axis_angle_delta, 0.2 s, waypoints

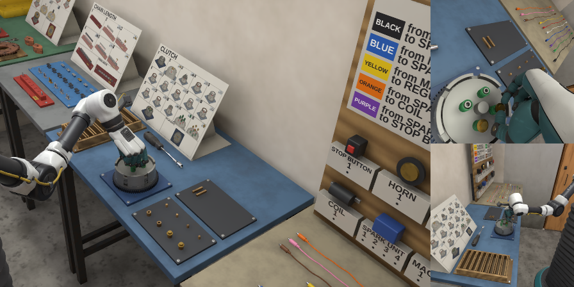R 515 -324 953, 1 7 -100, -19 -98 -7, 5, tips 18 32 106, 18 60 108, 7 44 64, -9 42 57, -22 41 51. Base. Camera -544 -845 1852, 80 20 -57, 28 -96 7

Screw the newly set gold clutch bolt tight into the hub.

position: 0.1 -0.2 0.0; rotation: -0.01 -0.01 1.00 23.3; gripper: 0.5; thumb: 0.0 0.0 0.0; index: 0.0 0.1 0.0; middle: 0.0 -0.1 0.2; ring: 0.0 -0.1 0.1; little: 0.1 -0.1 0.1
base: 0.0 0.0 0.0
